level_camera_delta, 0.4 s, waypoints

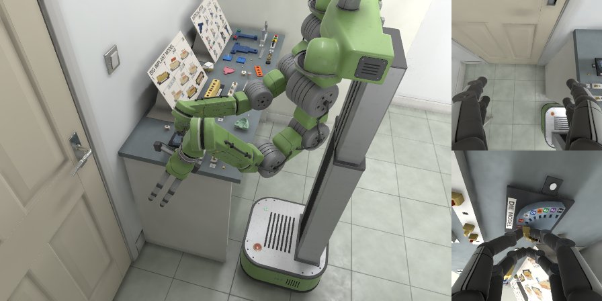R -145 1032 1131, -5 86 50, -100 -6 0, 7, tips 18 -11 146, 18 12 147, -18 4 146, -18 -7 146. L -148 787 638, -44 89 12, 26 0 97, 126, tips 18 74 147, 18 -74 147, -18 -74 147, -18 74 147. Base. Camera 1085, 2 71 70, 100 -3 0

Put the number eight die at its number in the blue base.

R500508500500500500493t500513494i500480491m500482491r500518491 L499500500500500499500 B500500500
